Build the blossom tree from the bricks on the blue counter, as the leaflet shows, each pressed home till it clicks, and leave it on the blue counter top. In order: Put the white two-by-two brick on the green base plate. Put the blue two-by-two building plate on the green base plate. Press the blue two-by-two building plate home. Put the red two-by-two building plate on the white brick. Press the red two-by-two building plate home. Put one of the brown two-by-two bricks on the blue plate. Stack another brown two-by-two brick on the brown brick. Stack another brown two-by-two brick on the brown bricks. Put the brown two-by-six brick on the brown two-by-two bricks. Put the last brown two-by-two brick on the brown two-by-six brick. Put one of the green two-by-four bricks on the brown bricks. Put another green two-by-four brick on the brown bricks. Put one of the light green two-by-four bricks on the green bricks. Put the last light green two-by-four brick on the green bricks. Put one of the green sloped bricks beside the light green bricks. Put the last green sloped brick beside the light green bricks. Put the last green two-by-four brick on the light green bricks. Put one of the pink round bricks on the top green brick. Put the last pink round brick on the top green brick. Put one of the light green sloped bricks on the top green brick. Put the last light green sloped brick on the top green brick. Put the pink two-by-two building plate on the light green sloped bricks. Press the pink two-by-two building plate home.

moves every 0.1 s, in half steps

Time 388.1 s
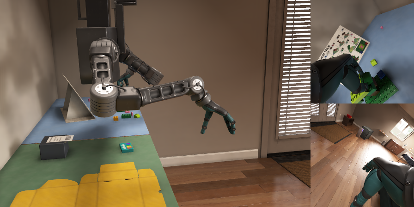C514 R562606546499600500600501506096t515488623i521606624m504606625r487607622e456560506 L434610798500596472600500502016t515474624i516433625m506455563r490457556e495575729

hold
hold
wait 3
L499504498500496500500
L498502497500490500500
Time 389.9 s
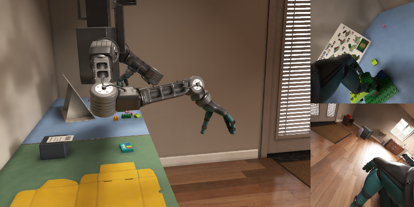C514 R562606546499600500600501506096t515488623i521606624m504606625r487607622e456560506 L433610798501596472600500506015t515474624i516433625m506455563r490457556e495575730

L501508497
L500510496i503517495
L501512495
L501510495
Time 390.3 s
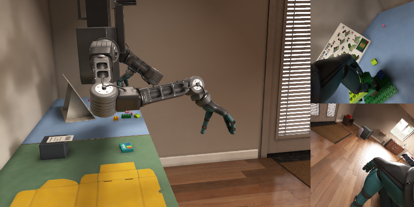C514 R562606546499600500600501506096t515488623i521606624m504606625r487607622e456560506 L433611798501596472600500506015t515474624i515433625m506455563r490457556e495575729

L501508495
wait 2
L501506497t501490498i501509498
L501504497t499500500i500501500
L500502500t500502500i500498500
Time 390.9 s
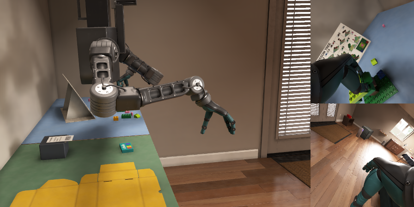C514 R562606546499600500600501506096t515488623i521606624m504606625r487607622e456560506 L433611798501596472600501506017t515475624i515432625m506455563r490457556e495575729

L500500500t500504500i500496500
Lt500507500i500493500m500501503r500501502
L501494502t500502500i500498500m500501505r500502504
L499472503t500506500i500493500m500502507r500502506
